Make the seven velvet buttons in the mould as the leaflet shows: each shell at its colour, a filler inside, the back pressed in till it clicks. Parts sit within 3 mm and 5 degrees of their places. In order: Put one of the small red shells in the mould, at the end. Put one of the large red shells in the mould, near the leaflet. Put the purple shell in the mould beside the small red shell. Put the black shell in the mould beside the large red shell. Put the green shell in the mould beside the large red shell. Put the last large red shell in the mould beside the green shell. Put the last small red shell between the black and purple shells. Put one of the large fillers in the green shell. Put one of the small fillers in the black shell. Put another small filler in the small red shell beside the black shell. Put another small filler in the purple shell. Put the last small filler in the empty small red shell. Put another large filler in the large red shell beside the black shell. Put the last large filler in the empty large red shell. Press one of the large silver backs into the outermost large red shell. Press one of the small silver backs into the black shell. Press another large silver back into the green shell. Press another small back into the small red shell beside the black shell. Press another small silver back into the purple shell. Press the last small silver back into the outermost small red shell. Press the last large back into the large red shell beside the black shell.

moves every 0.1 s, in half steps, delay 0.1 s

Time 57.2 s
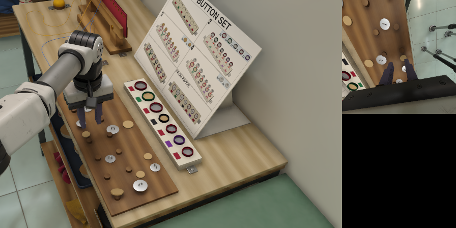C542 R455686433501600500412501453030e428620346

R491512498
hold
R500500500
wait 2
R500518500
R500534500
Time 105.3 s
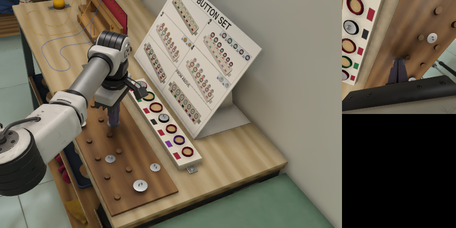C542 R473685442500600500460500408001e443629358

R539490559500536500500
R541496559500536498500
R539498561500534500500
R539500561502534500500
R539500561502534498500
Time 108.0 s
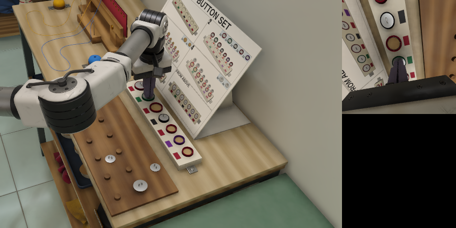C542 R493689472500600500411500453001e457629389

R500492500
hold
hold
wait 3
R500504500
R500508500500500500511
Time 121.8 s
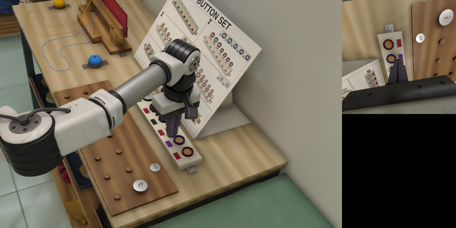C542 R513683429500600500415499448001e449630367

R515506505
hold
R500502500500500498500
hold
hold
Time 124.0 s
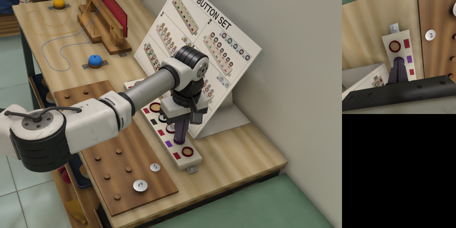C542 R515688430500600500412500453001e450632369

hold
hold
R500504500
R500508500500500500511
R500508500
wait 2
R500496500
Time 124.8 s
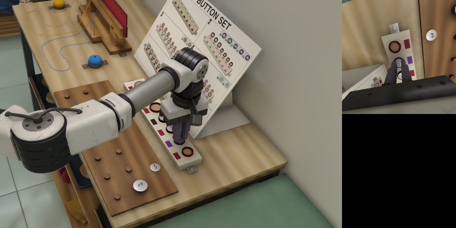C542 R515689430500600500412500453012e450633368

R500482500
R497468495
R480472472500494500500
R464486446500490500500
R456498436500488500500
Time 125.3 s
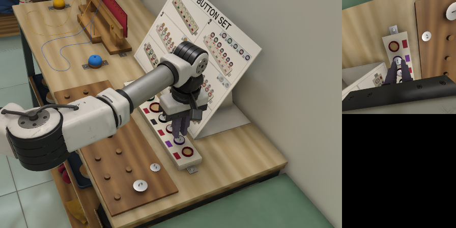C542 R513684426500600499413500451012e446630362

R456502438500488500500
R459506439500488502500
R462510445500488502500
R474516463500490500500
R486516480500494500500
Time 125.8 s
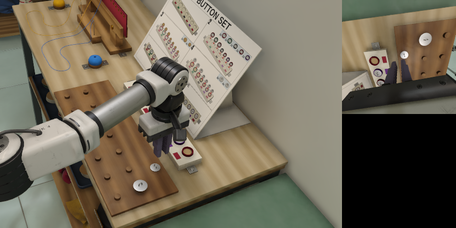C542 R502686410500600500419500441012e434631348

R494510491498496502500
R499504496
R500500500500500500500
R500500500
hold
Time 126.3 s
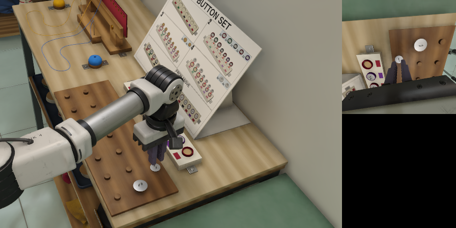C542 R500687408500600500421500439012e434632347

hold
R500512500
R500524500
R500528500
R500522500
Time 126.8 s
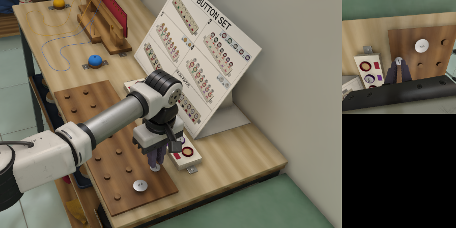C542 R500691408500600500421500439012e434634347

R500512500
hold
hold
R500498500500500500488
hold
R500500500
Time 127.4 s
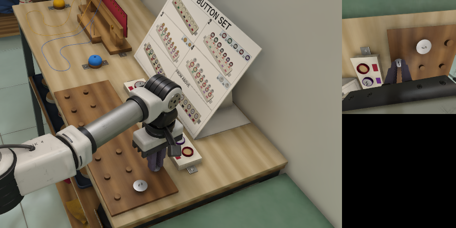C542 R500693408500600500421500439012e434635347

hold
hold
hold
R500498500
R500482500
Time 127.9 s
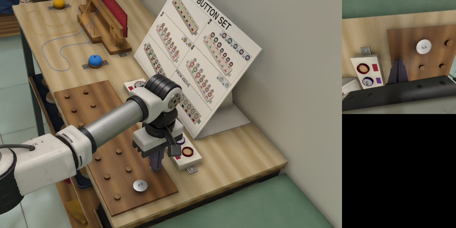C542 R500693408500600500421500439001e434635347

R504464501500502500500
R519458512500506500500
R538462525500510500500
R552476532500512500500
R556490535500512500500
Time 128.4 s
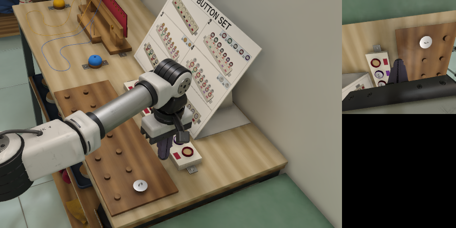C542 R508684413500600500417500445001e439630354

R558500535500512500500
R556502533500512500500
R542504526500510498500
R526506515500506498500
R511504506
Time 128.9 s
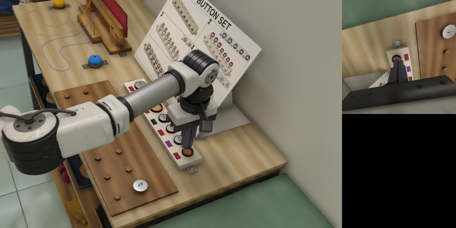C542 R520684420500600500412499453001e448631366

hold
hold
R500500500
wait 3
R502512500
R502524500500502500500
R502524500
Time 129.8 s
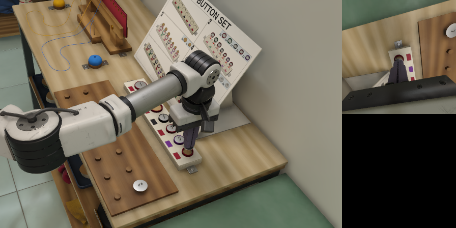C542 R521686420500600500412500453001e448632367

R500516500
R500518500
R500522500
R500522500
R500518500
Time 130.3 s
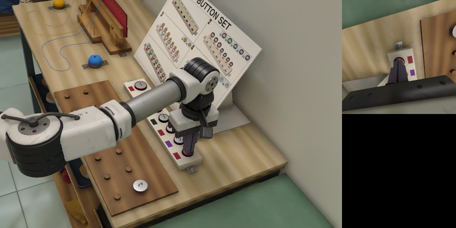C542 R521689420501600500411500454002e449634366

R500506498
R500494500
R500490500
hold
hold
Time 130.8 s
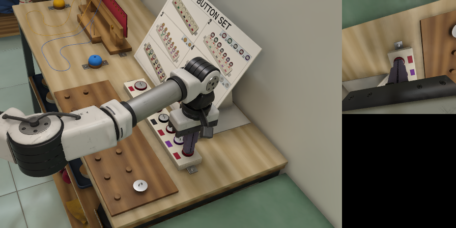C542 R521688420500600500411500454001e449633366

hold
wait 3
R500506500
R498510500500500500511
hold
R500502500
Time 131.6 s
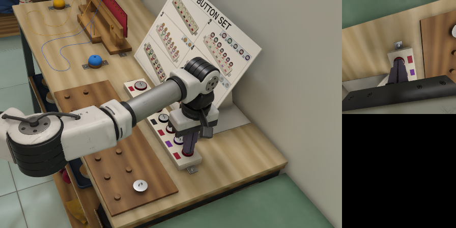C542 R521689421500600500411500454001e448633366

hold
hold
hold
R500498500
R500482500
R498466498500504500500
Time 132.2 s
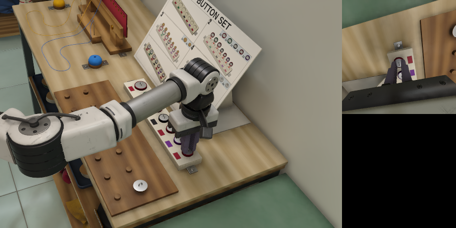C542 R521689420500600500411500454012e448633366

R485472487500516500500
R476486474500528500500
R471496469502534500500
R470498472502536500500
R469498470500536502500
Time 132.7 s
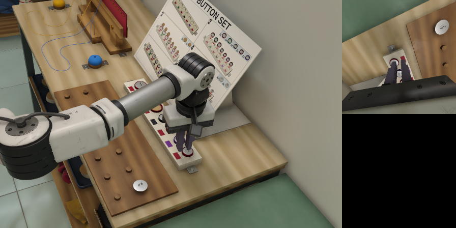C542 R515684415501600500404501474012e443630359

R469500470500534502500
R469500470500534500500
R469500470500534500500
R469500470500534502500e474498471
R469502470500536502500e474502471
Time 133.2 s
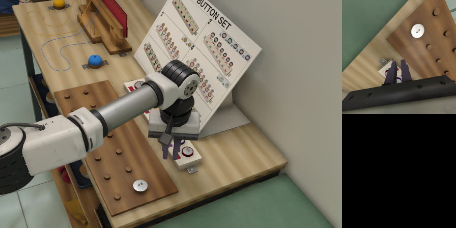C542 R507684407501600500400501507012e435628350

R471502469500536502500
R471500469500534500500
R470500472500534500500
R470500472500534500500
R469502470500534502500
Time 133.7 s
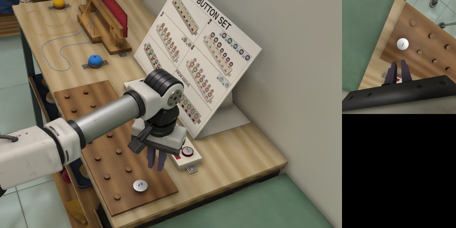C542 R499684399500600500408500539012e427627342

R471502469500534502500
R476506474500530500500
R482508481500522500500
R490506490500512500500
hold
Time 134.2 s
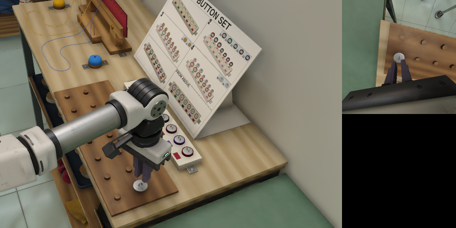C542 R492685392500600500421500562012e420626337

hold
hold
hold
R500512500
R502524500
R502528502
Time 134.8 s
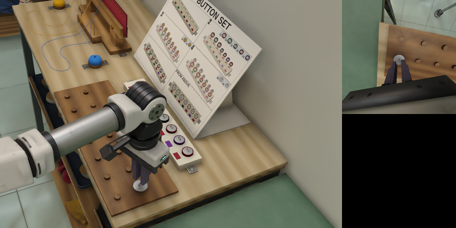C542 R492688392500600500422500562012e420627337

R500522502
R498512500
hold
hold
R500500500500500500488
hold
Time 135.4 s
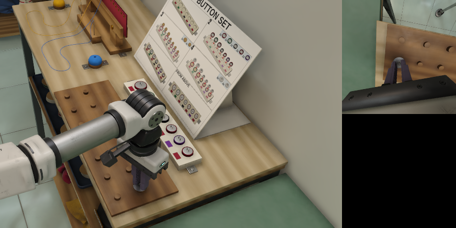C542 R492691392500600500422500562012e420628337

hold
hold
hold
hold
R500496500
R500480500500498500500
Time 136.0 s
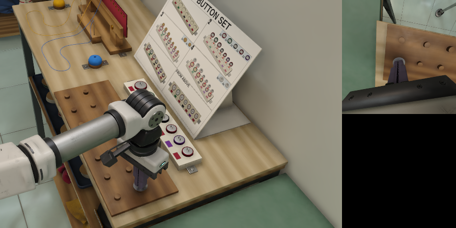C542 R492691392500600500422500562001e420628337

R501464506500494500500
R505466532500484500500
R506476558500472500500
R507486572500466500500
R508494576500466500500
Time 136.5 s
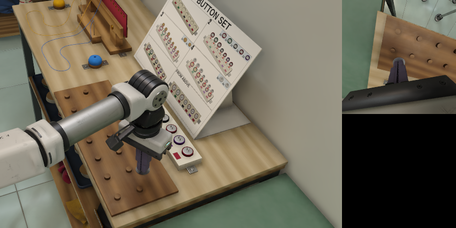C542 R493683403500600500411500547001e426625342

R508500578500466500500
R508502578500464500500
R508500578500464500500
R508500576500466500500
R508500576500466500500
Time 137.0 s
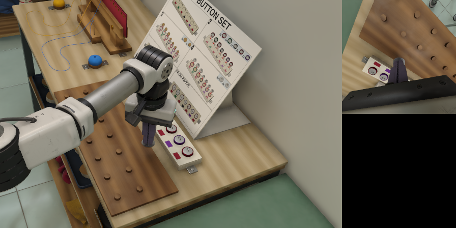C542 R495683424500600500401500515001e438626354

R508500576500466500500
R508500576500466500500
R508500576500464500500
R508500578502464498500
R508500578502466498500
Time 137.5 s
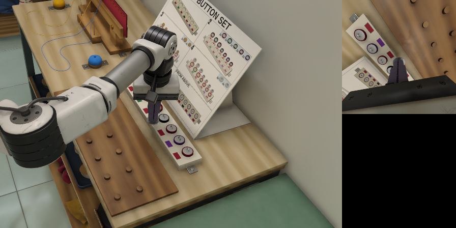C542 R498683445500600500402500481001e449627369

R507500574500466500500
R508502566500466500500
R506504550500472500500
R503506532500478500500
R501504514
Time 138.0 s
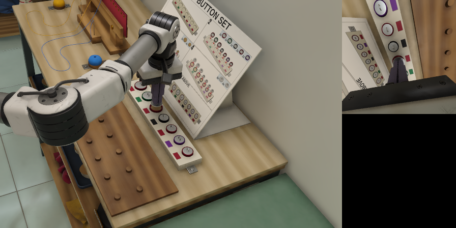C542 R499684460499600499411499455001e455629382

hold
R500500500502500498500
R500500500
R500500500500500500500
hold
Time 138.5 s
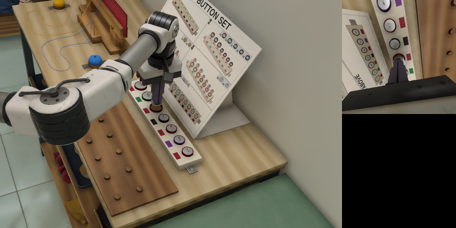C542 R499684461500600500411500454001e455629382

hold
R500512500
R500524500
R500524500
R500518500
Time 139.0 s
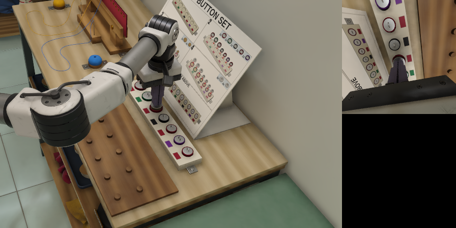C542 R499688461500600500411500454001e455631382

R500518500
R500522500
R500522500
R500518500
R500504500
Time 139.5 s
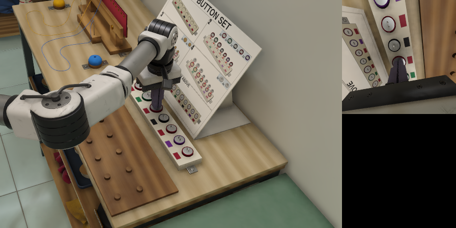C542 R499690461501600500411501454002e455632382

R500492500
R500490500
hold
hold
hold
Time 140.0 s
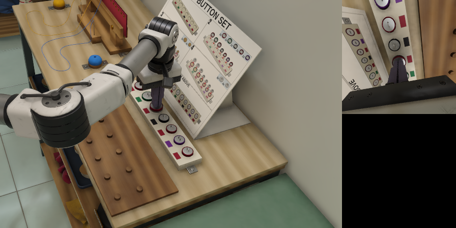C542 R499688461500600500411500454001e455631382

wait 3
R500504500
R500508500500500500511
hold
R500502500
hold
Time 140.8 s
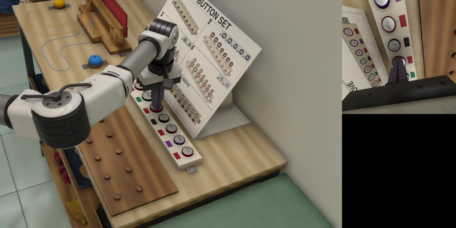C542 R499689461500600500411500454006e455632382

hold
hold
R500498500
R500482500
R496460499
R478440490
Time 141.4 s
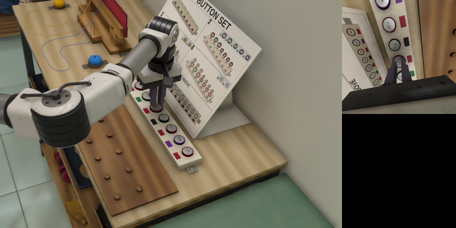C542 R499685461500600500411500454012e455629382

R457430478500500500540
R436438466500500500540
R422454459500500502540
R415466456498500502540
R415470456498500502540
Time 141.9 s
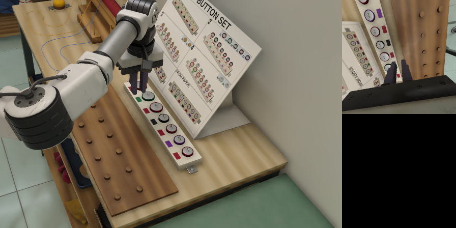C542 R482670452500600500411500454029e447621369

R424472461500500502540
R436476466500500502540
R454484477500500502540
R470492486498500500540
R486496493498500500532
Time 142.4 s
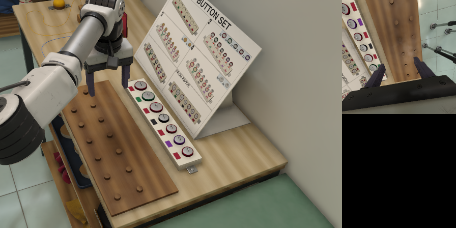C542 R467665444501600500412501453092e439617359

hold
hold
hold
hold
hold
